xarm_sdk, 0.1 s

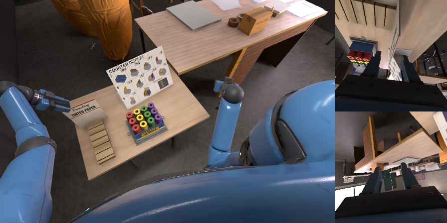R 475 -458 1189, 68 -42 -60, 52 85 0, 47. L 663 342 1118, 8 -50 -86, 99 16 0, 48. Base. Camera 94 -23 1755, 48 -17 -86, -34 -94 0
right.set_servo_cartesian([474.8, -458.0, 1189.4, 179.7, 53.3, 148.2])
right.set_gripper_position(422)
left.set_servo_cartesian([662.9, 342.3, 1117.7, -179.8, 30.2, 99.3])
left.set_gripper_position(434)
base.move(0.0, 0.0, 0.0)

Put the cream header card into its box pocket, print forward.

right.set_servo_cartesian([475.0, -458.1, 1189.4, 179.7, 53.3, 148.3])
left.set_servo_cartesian([663.4, 339.2, 1113.9, -179.8, 30.1, 99.3])
base.move(0.1, -0.1, 0.0)
